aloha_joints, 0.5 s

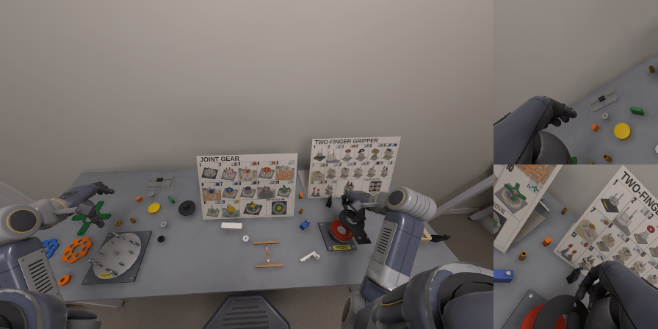R joints 69 18 -32 107 27 -95 -28, 395 -401 150, -11 0 -99, 99 0 -11, 10, tips 17 30 106, 18 64 108, 6 45 63, -10 43 56, -22 42 51. L joints 92 32 -50 116 43 -86 -10, 406 437 252, 17 3 -98, -97 -17 -17, 95, tips 15 9 124, 21 -101 126, 4 -102 125, -13 -103 122, -28 -102 104. Torso joints 663. Base. Head -3 46. Camera 113 -5 726, 69 -3 -72, -5 -100 0
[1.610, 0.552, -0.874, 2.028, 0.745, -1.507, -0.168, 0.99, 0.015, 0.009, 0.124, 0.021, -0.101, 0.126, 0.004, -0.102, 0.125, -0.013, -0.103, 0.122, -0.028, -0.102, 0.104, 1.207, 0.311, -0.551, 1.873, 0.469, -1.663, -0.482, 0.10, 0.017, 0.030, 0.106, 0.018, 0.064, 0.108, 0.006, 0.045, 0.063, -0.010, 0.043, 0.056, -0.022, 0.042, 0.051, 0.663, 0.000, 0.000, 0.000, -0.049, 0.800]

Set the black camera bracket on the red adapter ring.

[1.610, 0.552, -0.874, 2.028, 0.744, -1.507, -0.167, 0.99, 0.015, 0.009, 0.124, 0.021, -0.102, 0.126, 0.004, -0.103, 0.126, -0.012, -0.103, 0.122, -0.028, -0.102, 0.104, 1.214, 0.295, -0.547, 1.842, 0.461, -1.625, -0.514, 0.00, 0.017, 0.035, 0.102, 0.019, 0.057, 0.105, 0.006, 0.045, 0.063, -0.010, 0.043, 0.056, -0.021, 0.042, 0.051, 0.663, 0.000, 0.000, 0.000, -0.049, 0.800]
